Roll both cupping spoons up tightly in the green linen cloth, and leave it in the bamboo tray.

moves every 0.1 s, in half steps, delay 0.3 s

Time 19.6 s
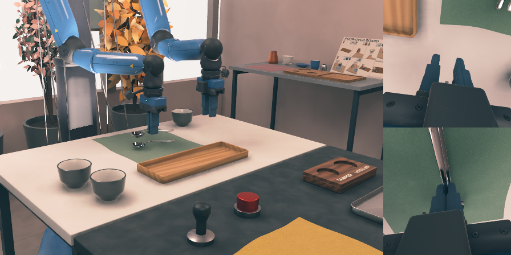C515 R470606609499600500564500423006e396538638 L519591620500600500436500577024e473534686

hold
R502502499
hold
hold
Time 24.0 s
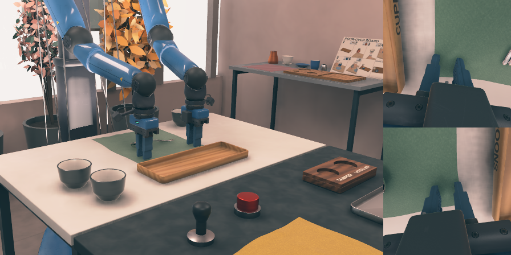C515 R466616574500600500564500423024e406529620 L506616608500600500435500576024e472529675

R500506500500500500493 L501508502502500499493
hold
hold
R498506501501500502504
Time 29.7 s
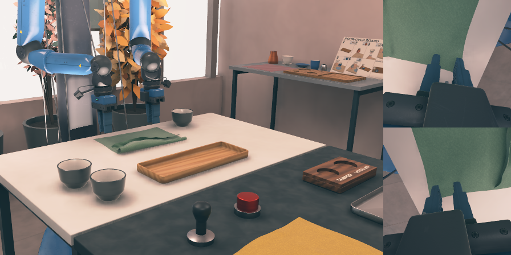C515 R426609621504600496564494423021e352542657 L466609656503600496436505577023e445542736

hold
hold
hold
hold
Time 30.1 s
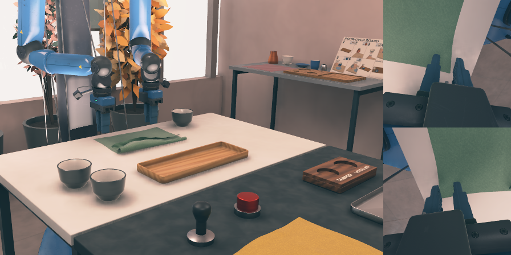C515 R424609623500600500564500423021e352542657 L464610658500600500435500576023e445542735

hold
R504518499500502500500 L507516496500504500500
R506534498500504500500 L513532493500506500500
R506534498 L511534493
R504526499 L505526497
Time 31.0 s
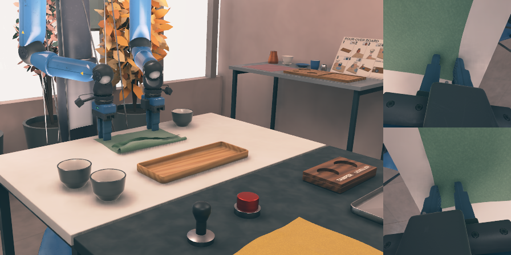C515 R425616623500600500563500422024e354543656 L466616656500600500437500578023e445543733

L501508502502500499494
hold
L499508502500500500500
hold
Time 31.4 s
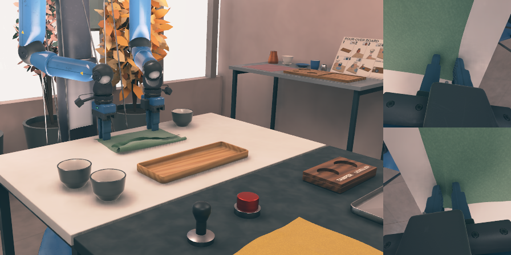C515 R425616623500600500563500422018e354543656 L466616657500600500437500578023e445543732

R499506498500500500494 L502508499500500500494
R503506495 L503508497
R504506491500500500491 L507508494500500500496
R506506490 L508508492
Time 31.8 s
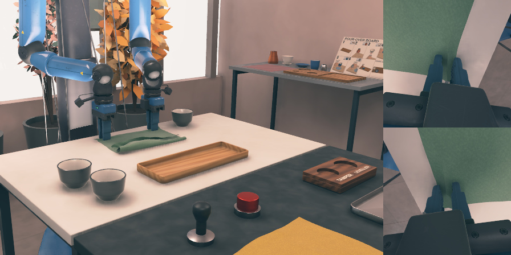C515 R425616623500600500563500422018e354543656 L466616657500600500437500578012e445543732

R506506492500500500495 L508508492500500500495
R508506490 L508508492
L505508495
L503508497
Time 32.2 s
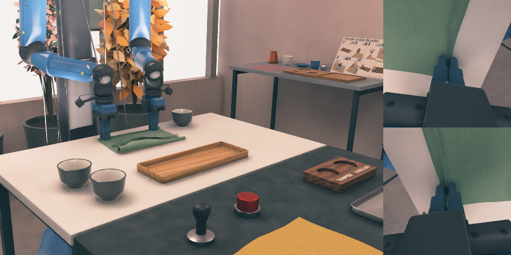C515 R426616622500600500563500422002e355543656 L467616655500600500437500578002e446543731

hold
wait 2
R511482485495500497500 L511482487497500497500
R520458472492500494500 L521458476492500494500
R526448466492502494500 L527448468492500494500
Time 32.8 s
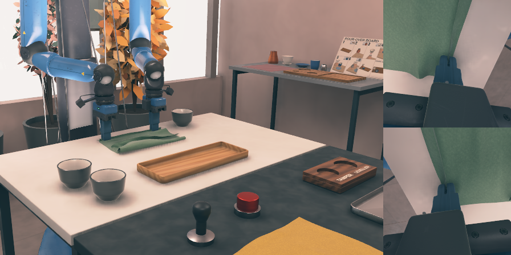C515 R427616621500600500563500422002e356543655 L467616654500600500437500578001e446543730

R530450463493502496500 L532450463495500495500
R537456453498500499500 L539456453
R547464442502500501500 L547466442502500501500
R552474437503500503500 L553474434
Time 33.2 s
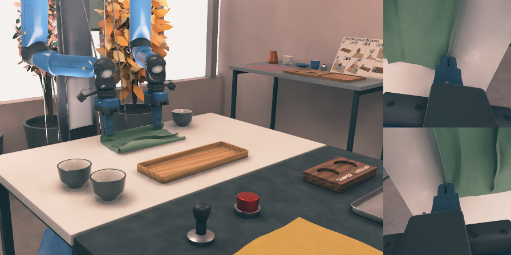C515 R431609616504600496562494422002e357543655 L471609650503600496437505578001e446543729

R552482437503500503500 L555482434505500503500
R551492435503500503500 L553492434505500503500
R551502435503500503500 L553500434503500503500
R548512440503500503500 L548512440502500501500
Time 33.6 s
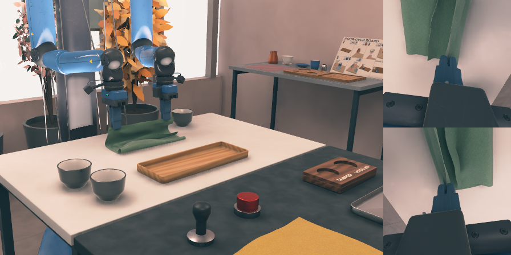C515 R439601606504600495562494422002e370544648 L479601639503600496437506578001e451544715

R544522447503500503500 L544522447502500501500
R536526457503500503500 L536526457502500501500
R528526466502500501500 L528526466502500501500
R523528471502500501500 L523530471503500503500
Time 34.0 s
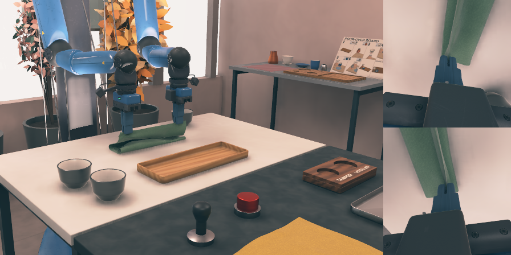C515 R452601590501600499562499422002e386541637 L493601623500600499437501578001e460540696

R522532472502500501500 L522532472503500503500
R523534471503500503500 L523532471502500501500
R522530474503500503514 L522530474502500501514
R512516484 L512518484
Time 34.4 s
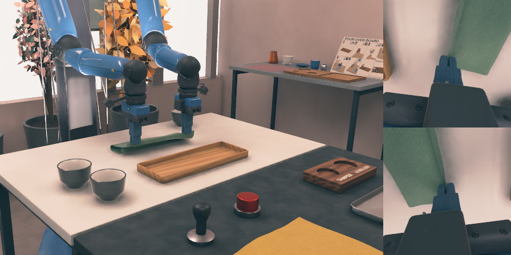C515 R458606582499600501563502422002e396536628 L499606615499600502437498578001e466535684

hold
R499498502 L499498502
hold
hold
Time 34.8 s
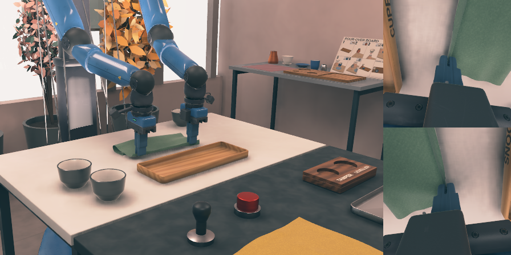C515 R463613576496600504562505422002e405530620 L504613609496600504438494578001e472528674

hold
hold
hold
R500500500
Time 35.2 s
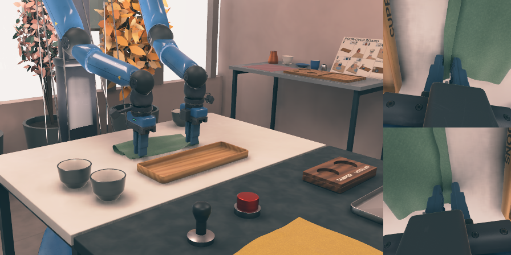C515 R463613576497600504562505422016e405530621 L504613609497600504438495578015e472528674

hold
R500482500499500498503 L498482501499500498503
R500452500495500495500 L500452500495500497500
R491442506495500495519 L496442507495500495519
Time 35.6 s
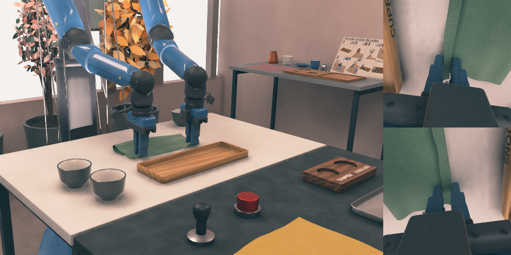C515 R463613576496600504562505422016e405530621 L504614609497600504438495578015e472528674

R482454519495500497500 L487454522497500497500
R471472530498500499530 L476472535498500499540
R461492539 L469492547498500499528
R456504545500500500540 L464504553500500500540
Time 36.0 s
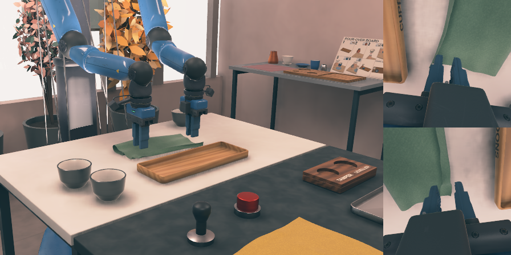C515 R462605576499600501563501422033e400533624 L504605610499600502437498578021e469532679

R454506547500500500527 L464506553500500500527
R464504534 L474504542
R483502515 L489502520
R497500503 L499500502
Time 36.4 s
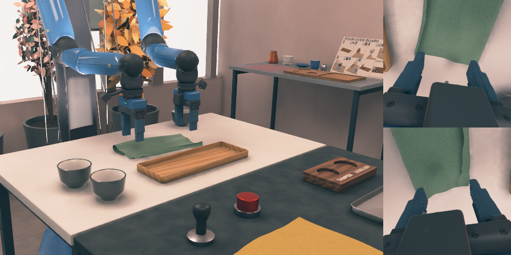C515 R455602584500600499563499422077e390539632 L497602619500600500437500578076e463538691

hold
hold
L500500500
hold
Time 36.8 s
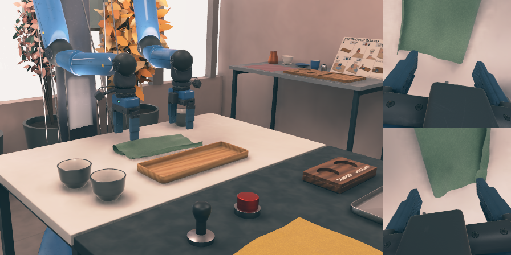C515 R450602589500600499563499422090e385541636 L494603625500600500437501578089e460540697

R499498502 L497498503
hold
hold
hold
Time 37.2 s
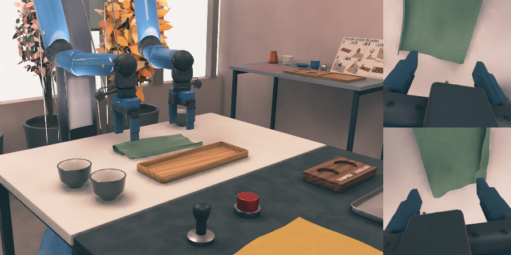C515 R450603589500600500563500422090e385541636 L494603624500600500437500578089e460540697

R498522494500498500500 L500524494500498500504
R497544490 L499544488
R498544492500498500500 L499544490
R499536496 L501536496500498500500
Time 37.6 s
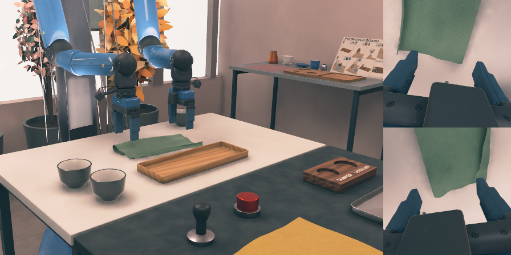C515 R450603589500600500563500422090e385541636 L494603625500600500437500578089e460540697

R499532498 L499532498
R500530500 L500530500500500500500
R501518502 L499518502
hold
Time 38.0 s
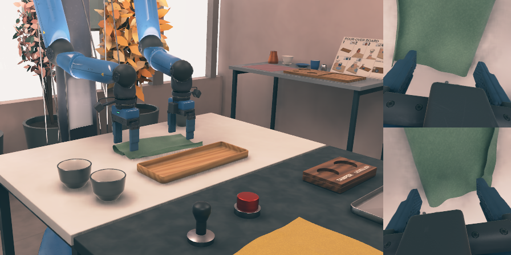C515 R449612588500600500564500423090e386540635 L494612623500600500436500577093e461539694

hold
R498500501500500500460 L500500500500500500460
R500500500500500500460 L500500500500500500460
R500500500500500500460 L500500500501500502460
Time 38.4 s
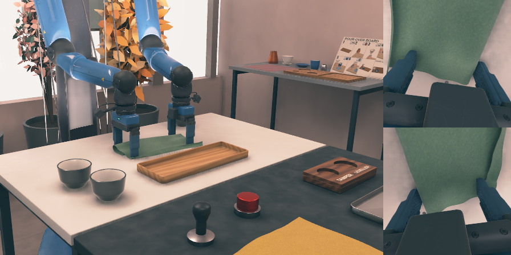C515 R450616588500600500564500423090e387540635 L494616623500600500436500577093e461539693

hold
R500500500500500500490
R500500500502500499490 L500500500500500500490
R500500500502500501490 L500500500500500500490
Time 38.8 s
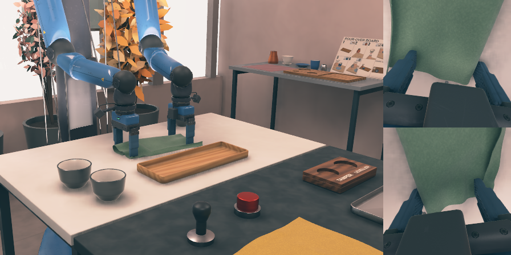C515 R450616588500600499564499423076e387540635 L494616623500600500436500577093e461539693

R500500500501500502490 L500500500500500500490
R500500500500500500490 L500500500500500500490
R498500501500500500490 L500500500500500500490
R498500501500500500490 L498500501500500500490
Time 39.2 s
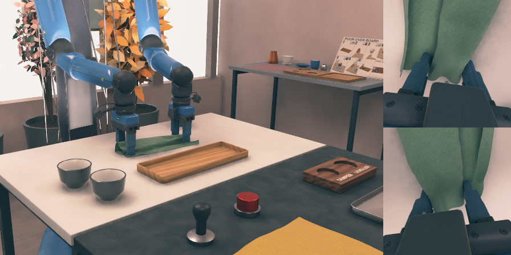C515 R450616588500600500564500423050e387540635 L494616623500600500436500577053e461539693

R500500500500500500490 L498500501500500500490
R500500500500500500490 L500500500500500500490
R500500500500500500490 L500500500500500500490
R500500500500500500490 L501500502500500500490
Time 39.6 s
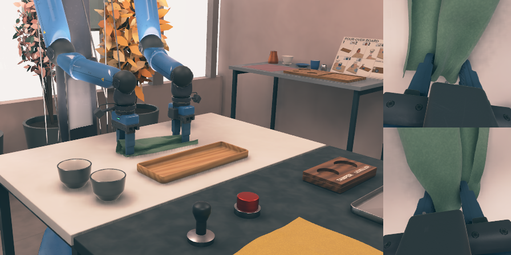C515 R449616588500600500564500423040e387540635 L494616623500600500436500577043e461539693

R500500500500500500490 L501502502502500499490
R500500500500500500490 L500500500502500499490
R500500500500500500490 L500500500500500500490
R500500500500500500490
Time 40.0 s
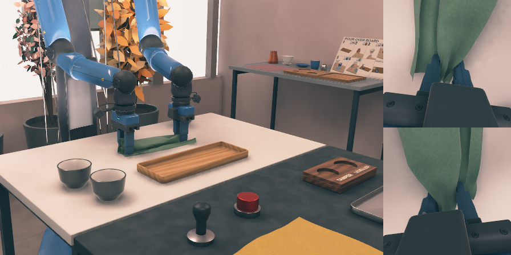C515 R449616588500600500564500423030e387540635 L494616623500600500436500577023e461539694

R500500500500500500490 L500502500500500500493
R500500500500500500490 L500502500500500500493
R500500500500500500493 L500500500500500500493
R500500500500500500495
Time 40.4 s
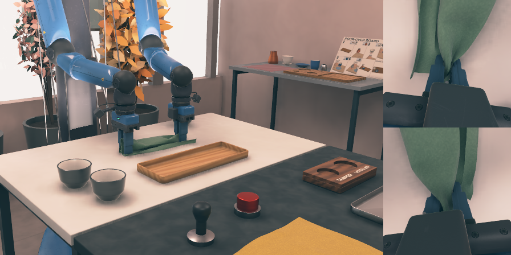C515 R449616588500600500564500423020e387540635 L494616623500600500436500577014e461539693

R500500500500500500495
R500500500500500500495
hold
hold
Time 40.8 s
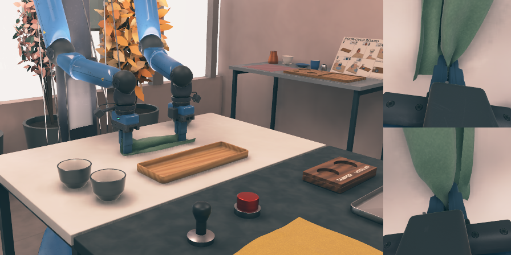C515 R449616588500600499564500423010e387540635 L494616623500600500436500577006e461539693

R500502500
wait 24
R503478495492500492500 L503478495490500492500
R510456489481500484500 L510456489481500484500
R514454482476500479500 L514454484476500479500
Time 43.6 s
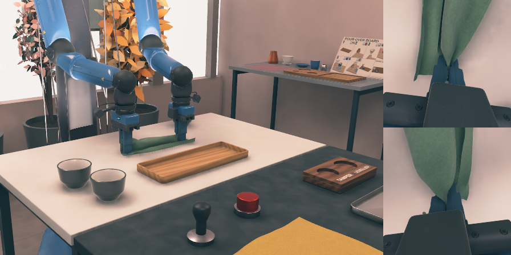C515 R450616588500600499564499423007e387540635 L494616623500600500436500577006e461539693

R519462477474500478500 L517462479474498478500
R527474470474498478500 L522476474474498478500
R532486463474496478500 L527486468474498478500
R534492458473498476500 L530490465473498476500
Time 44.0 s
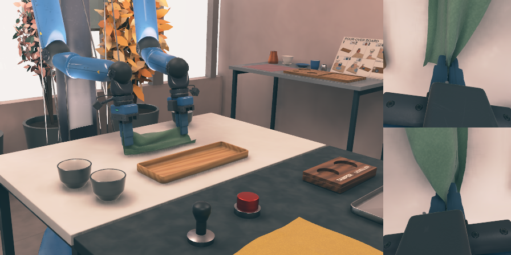C515 R452608584512598485563481424007e381542639 L496608620512598485437519576006e458541700

R534492458473498476500 L530492465475498476500
R534490462476498479500 L527492468476498479500
R532492463478498481500 L527492468478498481500
R536494457481498482500 L534494462481498482500
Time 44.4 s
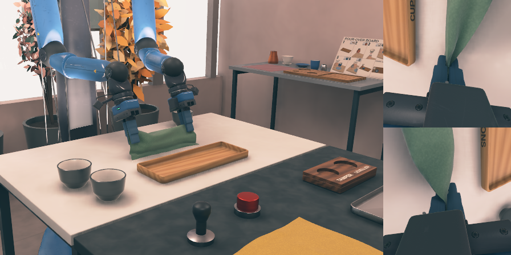C515 R459605576529589466558455432007e377543642 L502605613529590467442544568006e455543705

R541496452483498484500 L540496454482498486500
R546500449487500489500 L545500451487498489500
R548504446490500492500 L548502448492500492500
R548504446494500493500 L548504448494500493500
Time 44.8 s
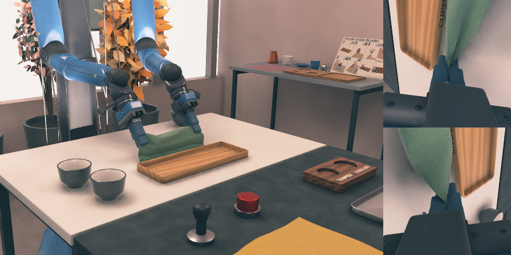C515 R466603568540579455553439440007e379543641 L508603606540580455448560560006e455542705

R545504449495500495500 L545506451495500495500
R537508459495500497500 L539508459495500497500
R531512467 L530512465
R526516473499500498500 L526516473499500498500
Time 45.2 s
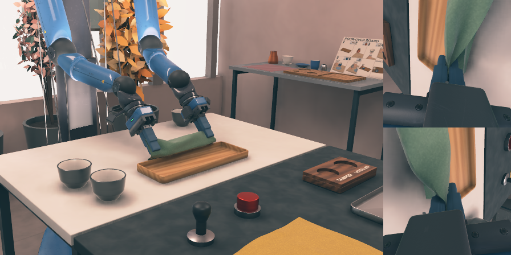C515 R478604555546572448548431446007e388540633 L520604593546573449452569554006e460540694

R522518474 L524518475499500498500
R521520476 L521520476
R519518478 L519518478
R511512487 L512512489
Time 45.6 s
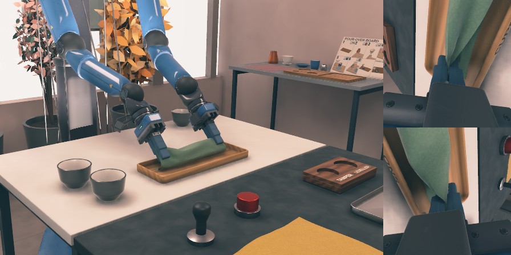C515 R485608547547571447547429447007e399534625 L527608585547571448453570553006e466534683

hold
hold
hold
L498498501
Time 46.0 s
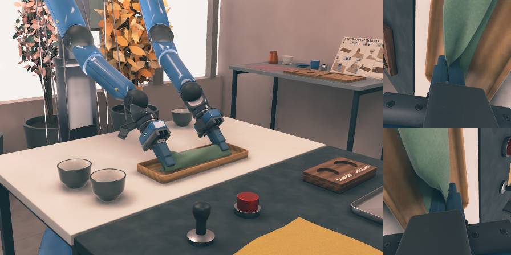C515 R488611543547571447547429447007e407528617 L530611581547571448453571553006e472528673

hold
hold
hold
hold
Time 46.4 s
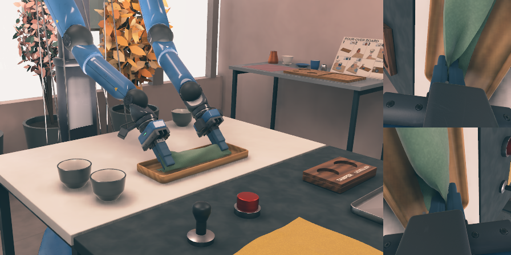C515 R488611543547570447547429447007e407527617 L530611581547571448453571553006e472528673

hold
R501498502500500500513 L501498502500500500514
hold
L500500500
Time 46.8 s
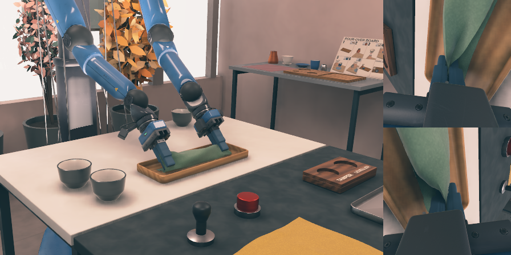C515 R488611543547571447547429447007e407528617 L530611581547571448453570553006e472528673

hold
hold
hold
hold
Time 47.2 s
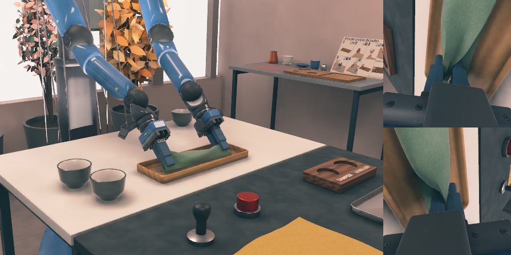C515 R488611543547571447547429447014e407527617 L530611581547571448453571553020e472528673

hold
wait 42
R498498501 L499498502
R488484511501500502500 L490484511
R477466525503502503500 L481466522502500501500
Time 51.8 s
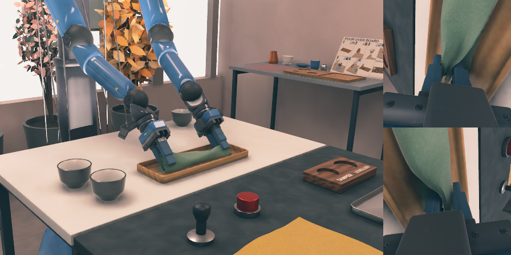C515 R488611543547571447547429447020e407527617 L530611581547571448453570553020e472528673

R473456532 L475456529503502503500
R471454532503500503503 L473454532503502503503
R468458529505500505500 L476458533505500505500
R465460526508502506528 L480458534508500508527
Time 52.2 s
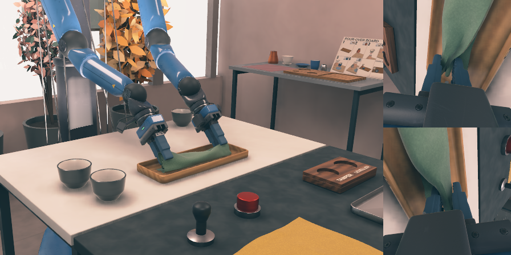C515 R485606547546572448548431446020e401532622 L527606584546572449452569554020e468532680

R452456523513502511500 L484456550514500513500
R438448523519500518540 L484450566519500518540
R426444524522500521533 L485444576522500519535
R422444525525500523540 L486442580524500521540
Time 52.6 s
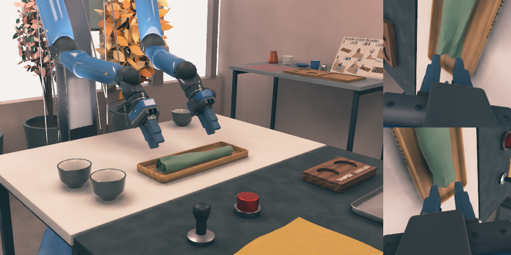C515 R478597553543576451550435443025e391538630 L522598591543576451450565557023e463538691

R424446524524500521500 L485446578524500521528
R431452520522500519500 L490452571523500519500
R459472511514500513500 L495472543516500512500
R488490501 L501490512
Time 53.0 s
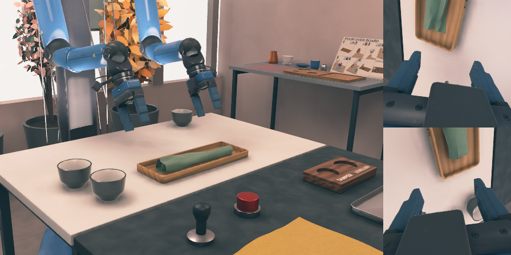C515 R461584559530589466559455433090e385540633 L518584610529589466441545567088e461540698

L504500501
hold
hold
hold
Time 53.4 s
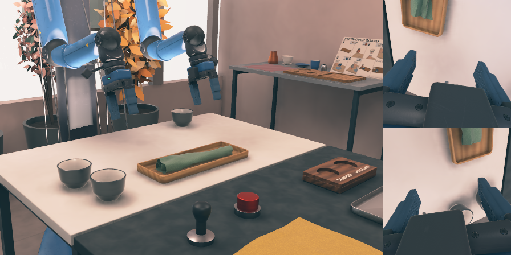C515 R453579562523594474562465430094e384540633 L517579618522594474439534571094e462541699

hold
hold
hold
hold
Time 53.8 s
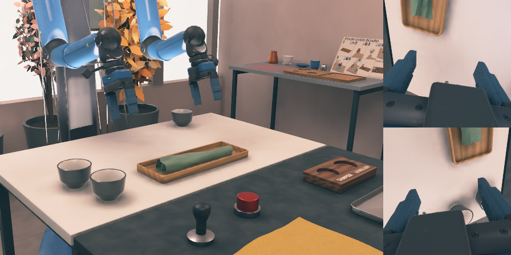C515 R453579562523594474562465430094e384540632 L517579618523594474439534571094e462540699

hold
hold
hold
hold
hold
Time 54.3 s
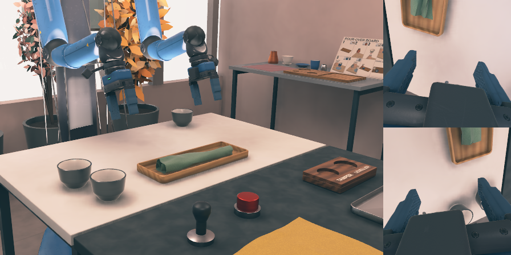C515 R453579562523594474562465430094e384540632 L517579618523594474438534571094e462540699

hold
hold
hold
hold
